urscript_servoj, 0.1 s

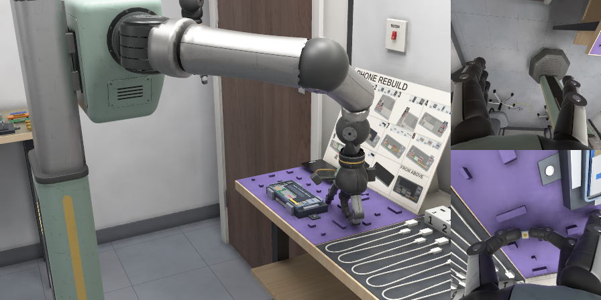R joints 86 51 -111 95 -65 -5 60, 509 -320 0, 1 1 -100, 28 96 1, 10, tips 0 -16 128, 23 100 132, 0 12 130, -23 99 132. L joints 149 67 -137 132 -83 21 -122, 379 349 255, 0 0 -100, 0 -100 0, 126, tips 0 76 145, 23 -74 147, 0 -74 147, -23 -74 147. Torso joints 706. Base. Camera -225 -1324 632, 36 87 -34, 92 -40 -4
servoj([1.4978, 0.8952, -1.9430, 1.6659, -1.1347, -0.0853, 1.0407]) # right
rq_move(234) # right
set_thumb([0.000, -0.016, 0.128]) # right
set_index([0.023, 0.100, 0.132]) # right
set_middle([0.000, 0.012, 0.130]) # right
set_ring([-0.023, 0.099, 0.132]) # right
servoj([2.6008, 1.1690, -2.3903, 2.3125, -1.4568, 0.3641, -2.1327]) # left
rq_move(0) # left
set_thumb([0.000, 0.076, 0.145]) # left
set_index([0.023, -0.074, 0.147]) # left
set_middle([0.000, -0.074, 0.147]) # left
set_ring([-0.023, -0.074, 0.147]) # left
set_torso([0.706])
set_base([0.000, 0.000, 0.0000])

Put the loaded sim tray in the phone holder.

servoj([1.5102, 0.9015, -1.9369, 1.6787, -1.1508, -0.0818, 1.0475]) # right
rq_move(255) # right
set_thumb([0.000, -0.014, 0.127]) # right
set_index([0.023, 0.094, 0.137]) # right
set_middle([0.000, 0.008, 0.128]) # right
set_ring([-0.023, 0.093, 0.137]) # right
servoj([2.6016, 1.1700, -2.3903, 2.3132, -1.4575, 0.3642, -2.1329]) # left
